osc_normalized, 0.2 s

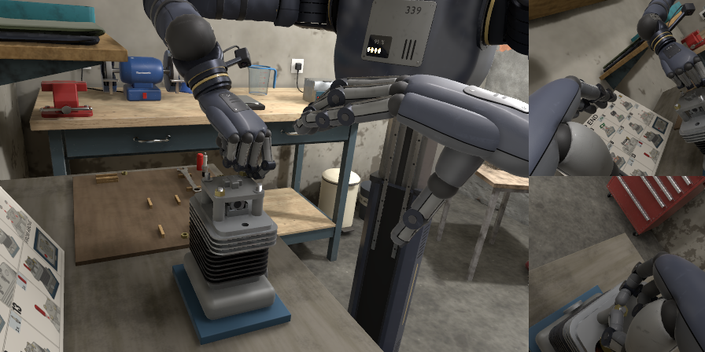R 466 -54 1052, 0 -1 -100, -5 100 -1, 0, tips 19 38 104, 19 59 106, 7 44 64, -10 42 57, -22 41 52. L 592 196 1167, 3 -65 -76, -3 76 -65, 96, tips 15 12 123, 21 -106 124, 4 -107 125, -13 -107 121, -28 -103 103. Base. Camera 896 334 1286, -73 -58 -36, -65 76 7

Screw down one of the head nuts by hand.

[0.001, -0.002, 0.006, 0.002, -0.002, -0.428, 1.00, 0.000, 0.000, 0.000, 0.000, 0.000, 0.000, 0.000, 0.000, 0.000, 0.000, 0.000, 0.000, 0.000, 0.000, 0.000, 0.000, 0.000, 0.000, 0.000, 0.000, 0.000, -1.00, 0.000, 0.000, 0.000, 0.000, 0.000, 0.000, 0.000, 0.000, 0.000, 0.000, 0.000, 0.000, 0.000, 0.000, 0.000, 0.000, 0.000, 0.000]
